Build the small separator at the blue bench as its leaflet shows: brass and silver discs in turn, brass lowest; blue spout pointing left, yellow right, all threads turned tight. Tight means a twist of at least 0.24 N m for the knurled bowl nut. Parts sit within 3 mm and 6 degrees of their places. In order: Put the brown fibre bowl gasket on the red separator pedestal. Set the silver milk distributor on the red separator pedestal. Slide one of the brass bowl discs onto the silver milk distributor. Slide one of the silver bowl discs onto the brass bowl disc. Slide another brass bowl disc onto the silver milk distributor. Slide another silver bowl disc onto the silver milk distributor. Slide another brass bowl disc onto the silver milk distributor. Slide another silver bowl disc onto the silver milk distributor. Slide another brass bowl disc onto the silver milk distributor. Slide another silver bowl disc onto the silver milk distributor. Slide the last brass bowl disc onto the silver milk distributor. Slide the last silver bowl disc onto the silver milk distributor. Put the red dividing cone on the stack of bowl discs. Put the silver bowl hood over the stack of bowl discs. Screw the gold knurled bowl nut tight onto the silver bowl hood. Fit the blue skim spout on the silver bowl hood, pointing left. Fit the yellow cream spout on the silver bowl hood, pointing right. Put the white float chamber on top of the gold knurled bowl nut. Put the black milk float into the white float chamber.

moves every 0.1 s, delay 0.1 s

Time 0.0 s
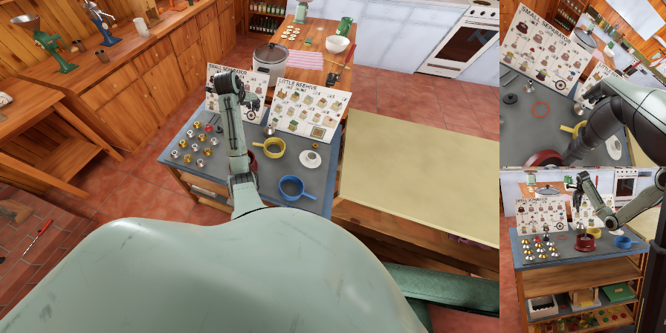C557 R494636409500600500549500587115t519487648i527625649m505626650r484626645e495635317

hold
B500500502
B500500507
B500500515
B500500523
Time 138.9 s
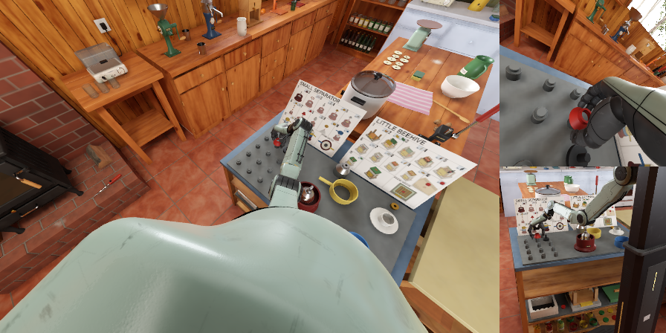C557 R545692418500600501458499591050t519521649i531590650m508590650r487548573e532638310

R507465477499508500500r500501497
R508470471499510501500
R510473465499512500500r500501497
R511477460499514500500
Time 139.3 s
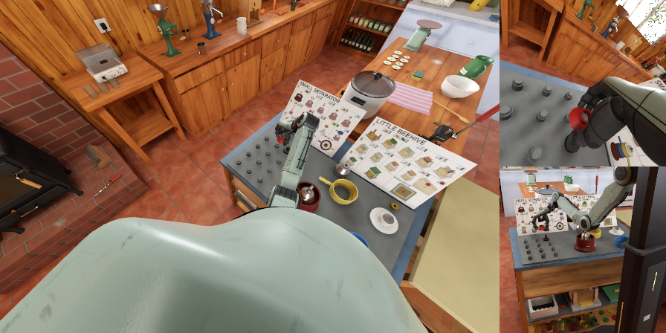C557 R548676407500600501471499596050t519521649i531590650m508590650r487550570e531646301

R512480456499515501500
R513483454499516500500r500501499
R514487453499517500500
R514490452499517500500
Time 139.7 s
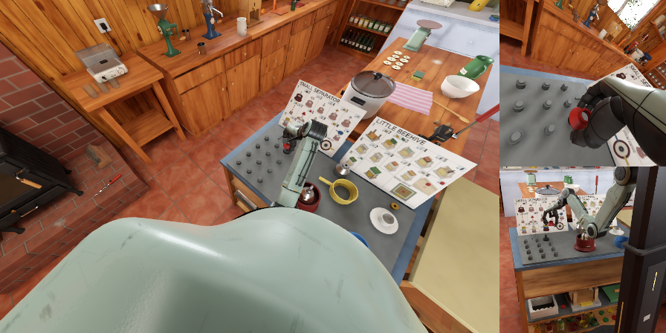C557 R554667387500600502495498600050t520521649i531590650m508590650r486551568e528654287

R515491451498517500500
R515493451498517501500
R514495451498517501500
R514497450498518500500
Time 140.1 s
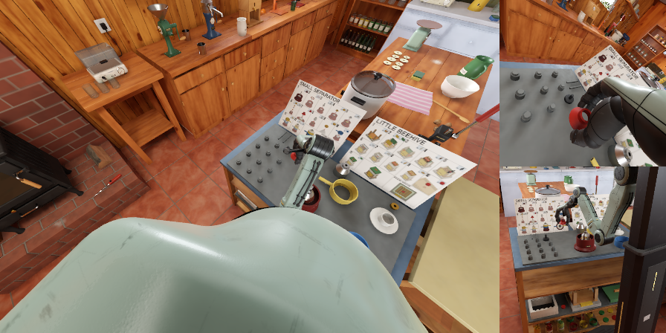C557 R560664366500600501521499598050t519521649i531590650m508590650r486551568e524659273

R515498450499518500500
R514498451499517500500
R514499454498516500500
R512500459498515500500
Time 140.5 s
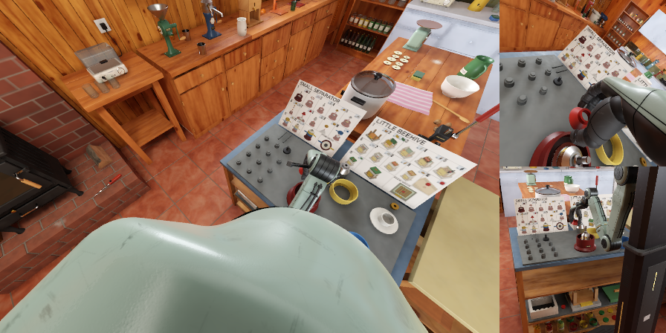C557 R566662346500600502543499590050t520521649i531590650m508590650r486551568e520662263

R510501467499512500500
R507501477499508500500
R503501490
R501501498
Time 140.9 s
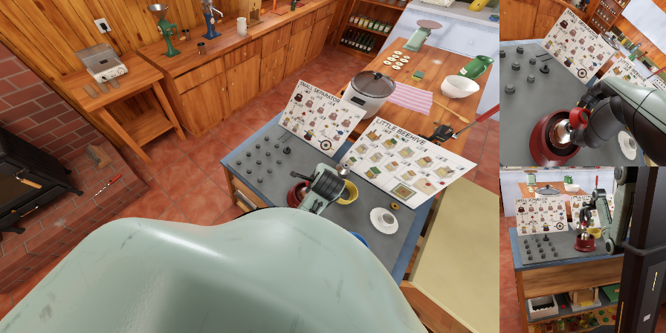C557 R571662331499600501559499580050t519521649i531590650m508590650r486551568e516663255

hold
hold
R500510500500500499500
R500522500
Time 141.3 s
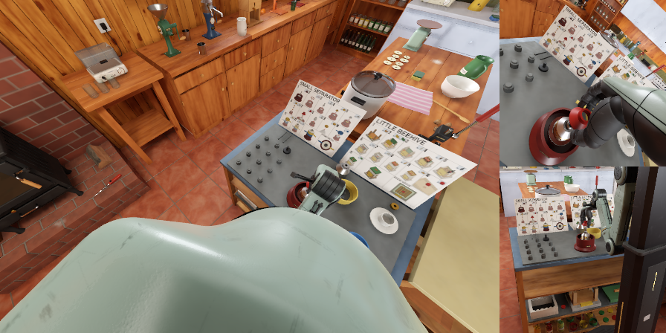C557 R571663331500600501559500581050t520521649i531590650m508590650r486551568e515663254

R499532500
R500535500
R500530500
R500521499
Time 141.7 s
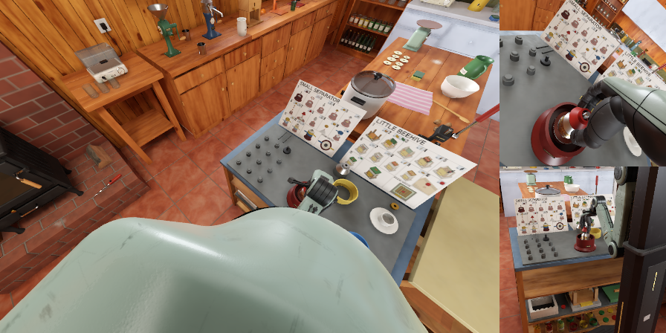C557 R571677331500600500559500581050t520521649i531590650m508590650r486551568e508664247

R500511499
R500503500
hold
hold
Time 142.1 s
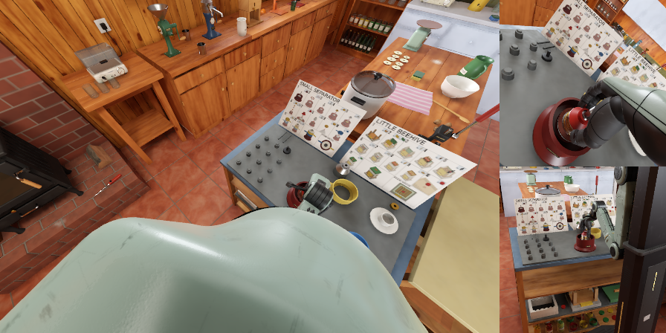C557 R571681331500600501559499581051t520521649i531591650m508590650r486551568e507664246

Rt501507499i500496500m500497500
Rt500502500i500499500m500499500
Rt500499500i500501500m500501500
hold
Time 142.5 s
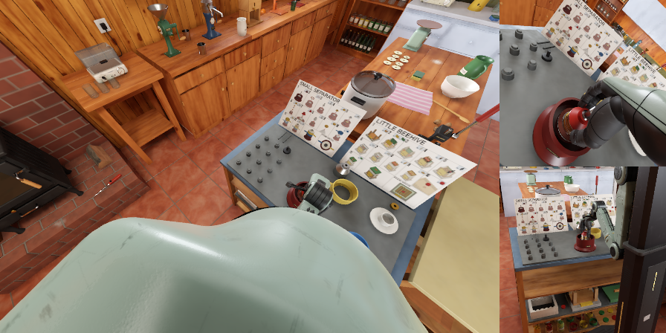C557 R571681331500600501559499581052t520520649i531591650m508591650r486551568e507664245

Ri500501500
Rt500499500i500501500m500501500
Rt500497500i500503500m500503500
Rt500493500i500506500m500507500r500499503
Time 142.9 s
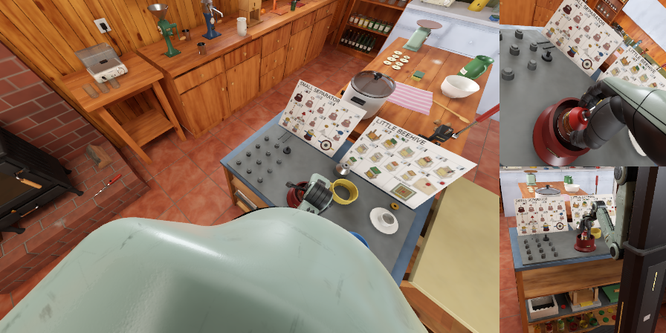C557 R571681331500600501559499581055t520518649i531593650m508593650r486551568e507664245

Rt500491500i500509500m500509500r500499506
Rt500490500i500511500m500511500r500499506
Rm500508500r500499507
Rr500499506
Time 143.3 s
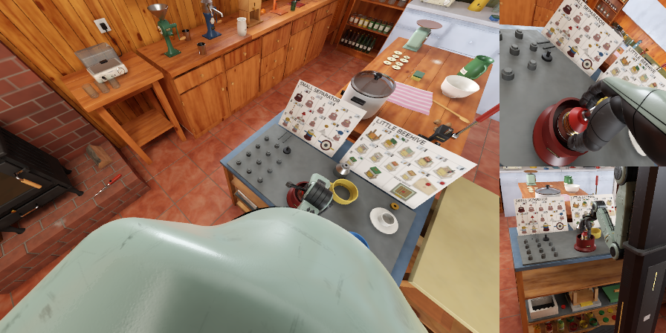C557 R571681331500600501559499581076t519508649i531603650m508603650r487550574e507664245

Rr500499505
hold
hold
hold
R500497500
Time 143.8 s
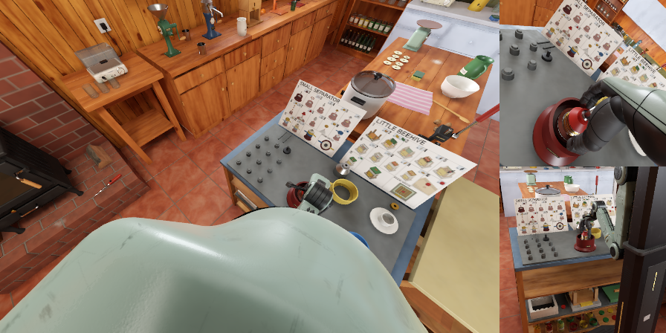C557 R571681331500600501559499581081t519506649i531606650m508606650r487549579e507664245

R500488500
R501477500
R504465503500501500500
R510460507
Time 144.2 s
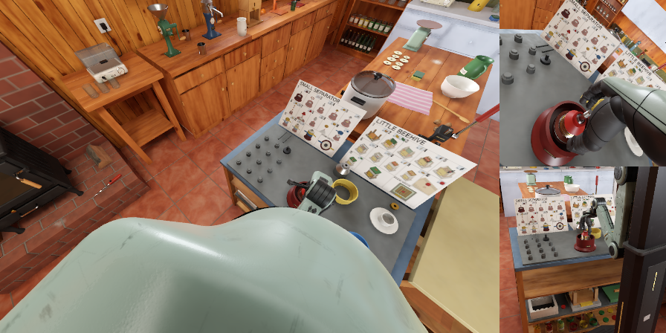C557 R571671332501600501560499580081t519506649i531606650m508606650r487549579e511664250

R523468516500501500500
R535480524499502500500
R542490529499503500500
R543496530500503500500
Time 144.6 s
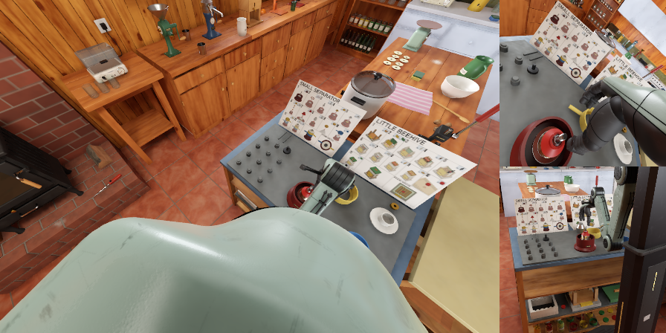C557 R582661339501600500562499579081t519506649i531606650m508606650r487549579e522662262

R542499529501503500500
R542500528501503500500
R543500529500503499500
R543502530500503499500
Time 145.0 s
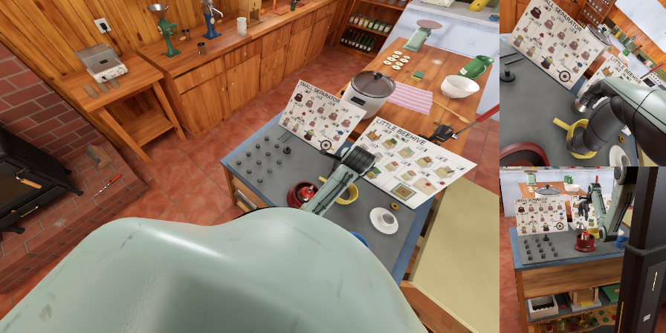C557 R604661354499600500565501576081t519506649i531606650m508606650r487549579e539654279

R542505529501503499500
R541509528
R539516527501502499500
R536523525501503499500
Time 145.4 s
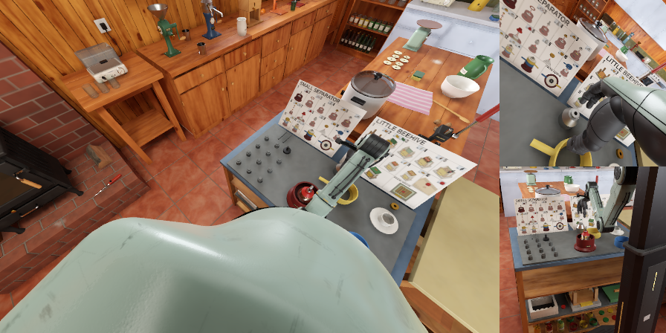C557 R622665367499600499568501574081t519506649i531606650m508606650r487549579e550646288

R527534519
R517541512
R507538505502501498500
R501529501
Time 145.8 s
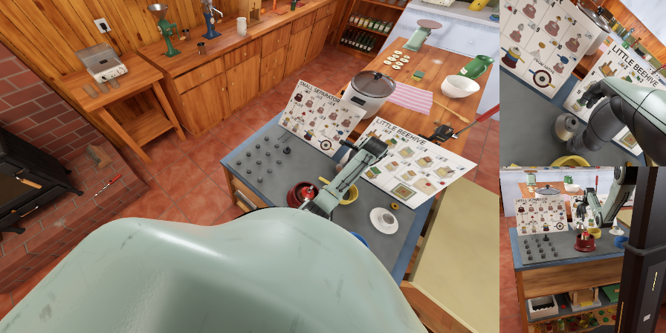C557 R630680373499600499569501572081t519506649i531606650m508606650r487549579e553643290

R499517500
hold
R499501500500500500500
hold
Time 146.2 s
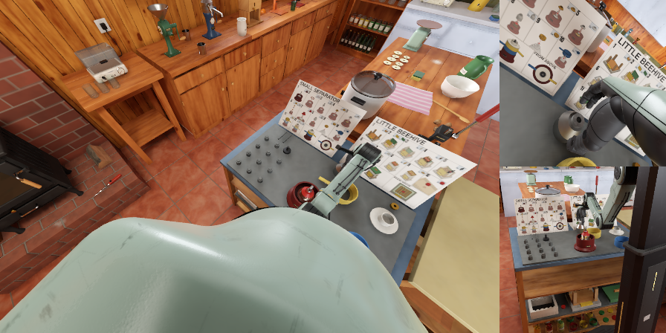C557 R630685373500600500570500572081t519506649i531606650m508606650r487549579e552644289

hold
R500508500
R501517500
R501525500
R501527500
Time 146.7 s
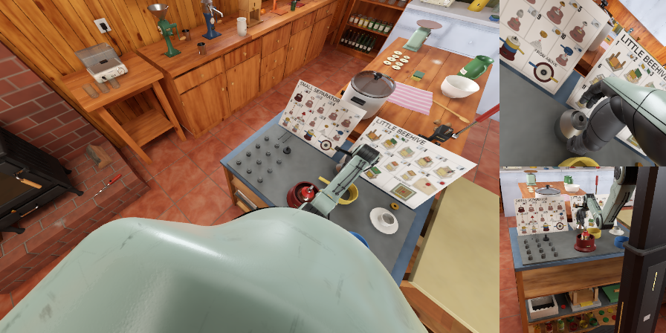C557 R631690373500600500570500572081t519506649i531606650m508606650r487549579e552645289

R500524500
R500517500
R500509500
hold
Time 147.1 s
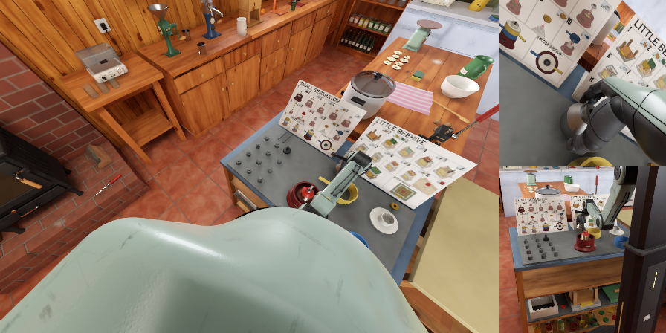C557 R631699373500600500569500572081t519506649i531606650m508606650r487549579e551645288

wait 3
Rt500501500i500499500m500498500
Rt500504500i500496500m500495500
hold
Rt500504500i500496500m500495500
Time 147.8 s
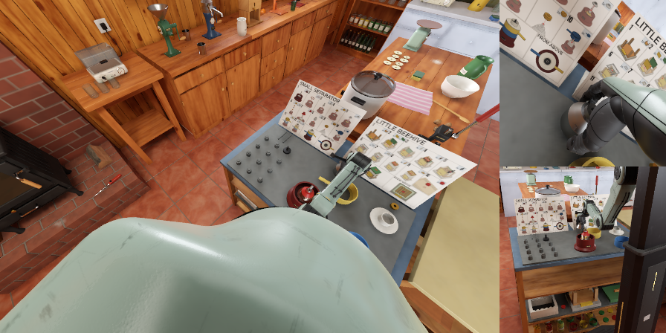C557 R631699373500600500570500572076t520508649i531604650m508603650r487549579e551645288

Rt500503500i500495500m500495500
Rt500503500m501500500
Rt500503500i500495500m500501500
R499500500t500501500i499499500m500498500
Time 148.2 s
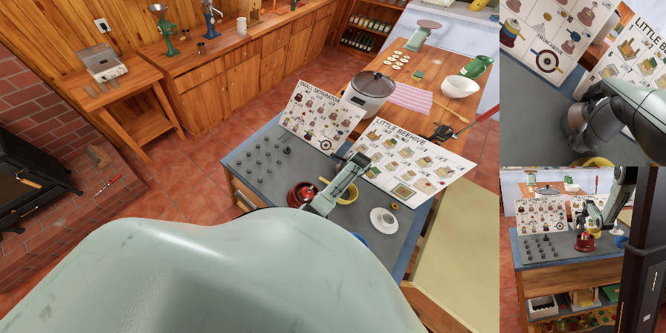C557 R631699373500600500570500572070t520511649i531599650m508601650r487549579e551645288

Rt500507500i499497500m500495500r500500498
Rt501513499i499494499m500492498r500500496
R500498500t501515499i500492500m500492499
R500489500t501516498i500491499m500491498r500500497
R499477499m500491499r500500497
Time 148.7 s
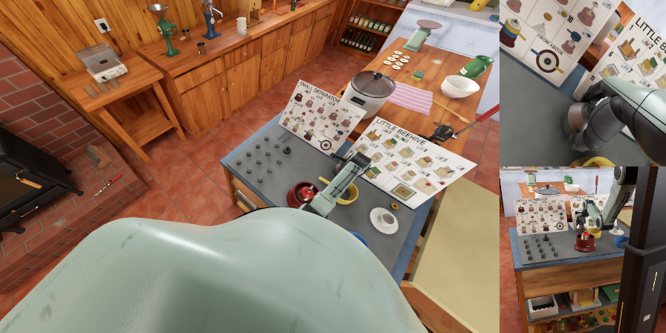C557 R631699373500600500570500572067t520513649i531598650m508599650r487549576e551645288

R497465498r500500497
R494457496r500500497
R489454492500499500500r500501497
R482456488
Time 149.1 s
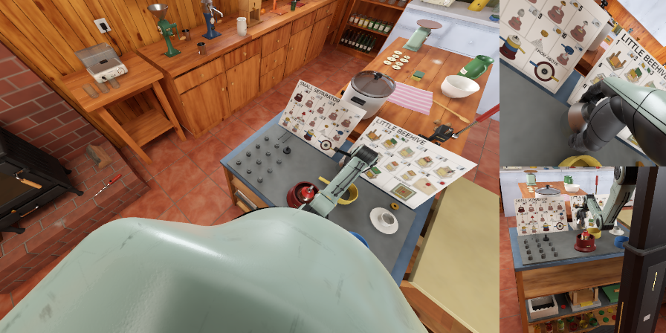C557 R629685372500600501570499572066t520512648i531597650m508598650r487549573e551645288

R476460483499498501500r500501497
R471465480499498501500
R467471478499498501500r500501497
R464477476499497501500
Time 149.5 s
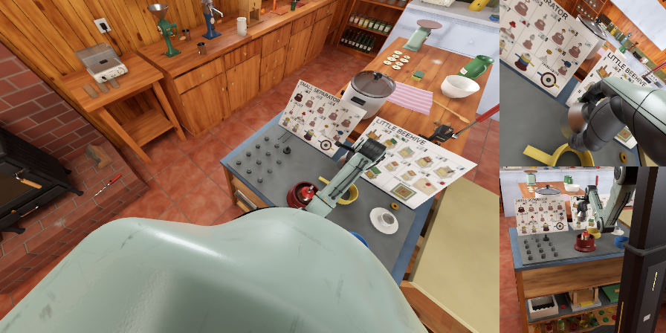C557 R618666364501600501568499573066t520512648i531597650m508598650r487550569e545650284

R462481474499497501500
R461485473499498501500
R460488473499498501500
R459491472499497501500
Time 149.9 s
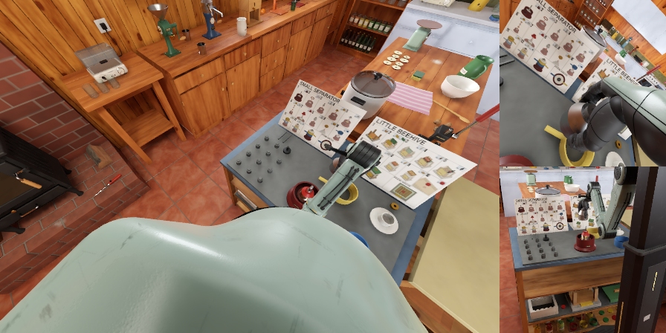C557 R601658352501600501565498576066t520512648i531597650m508598650r487551567e536656276

R459494472499497502500
R459495472499497502500
R460497473499497501500
R463499474499497501500
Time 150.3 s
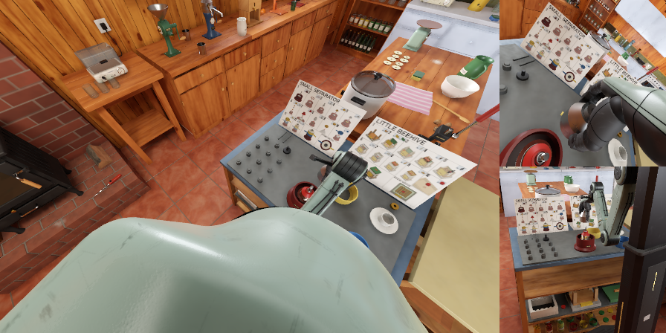C557 R585655341501600501562498578066t520512648i531597650m508598650r487551567e529659269

R469499478
R477500484499499501500
R488500492499499501500
R496500498
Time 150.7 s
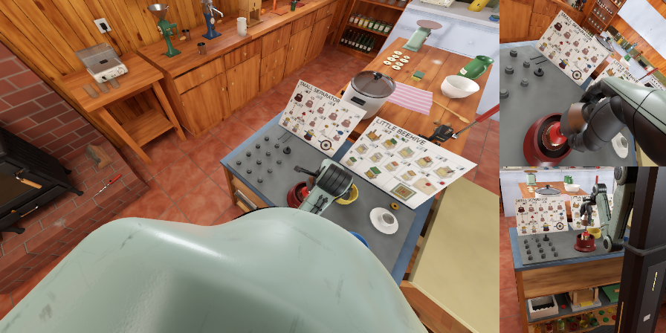C557 R571655331501600501560499580066t520512648i531597650m508598650r487551567e520662260

hold
hold
R500511500499500500500
R500523501
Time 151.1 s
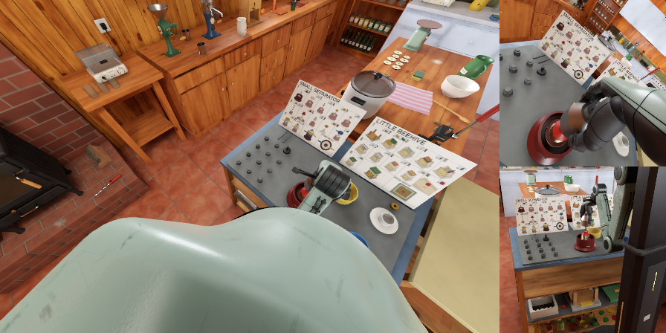C557 R571655331500600500560499580066t520512648i531597650m508598650r487551567e519662259

R500533501
R500538501500500499500
R500534500
R500526499
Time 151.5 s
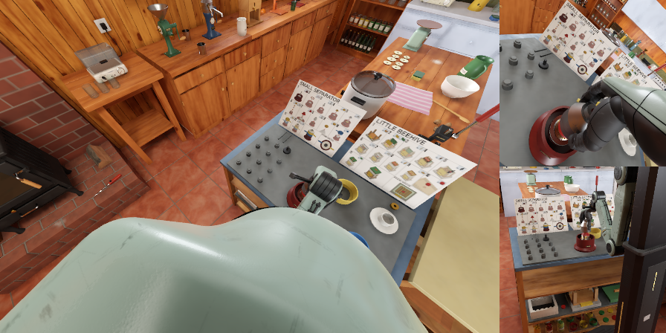C557 R571670332500600499560501580066t520512648i531597650m508598650r487551567e511664251

R500520499
R500517500
R500515500
R499513500
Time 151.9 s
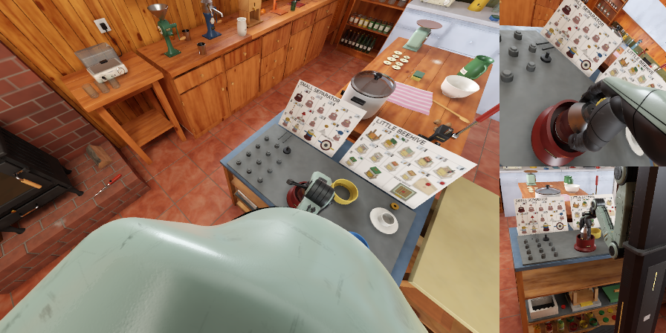C557 R571678332501600499560500580066t520512648i531597650m508598650r487551567e509664247

R500507500
hold
hold
hold
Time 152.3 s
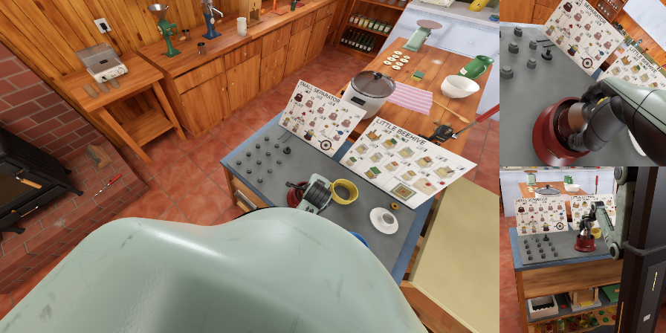C557 R571682332501600500560500580066t520512648i531597650m508598650r487551567e507664246

Rt500508500i499496500m500496499
Rt500501500i500499500m500499500
R499498500t500499500i500501500m500501500
R500496500
R500486500t500499500i500501500m500501500
R502475499i500501500m500501500
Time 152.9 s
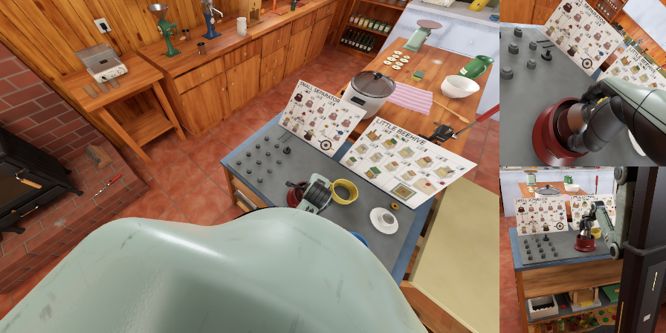C557 R571679331501600500560500580070t520510648i531599650m508600650r487551567e508664247

R510465499500502500500t500495500i500506500m500505500r500500501
R522461498500505500500i500507500m500506500r500498506
R536468497500508501500t500497500r500497508
R547479496500511501500r500497508
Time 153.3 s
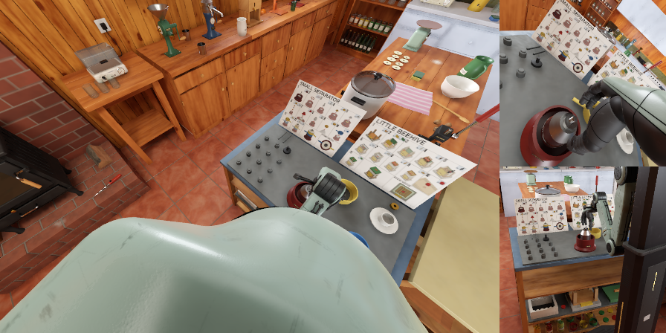C557 R578665331501600500564499577079t520506649i531605650m508605650r487550571e515663254

R553488496499513500500r500500506
R554494495499513500500i499500500r500500504
R554498495500513499500r500501503
R554500495500513499500
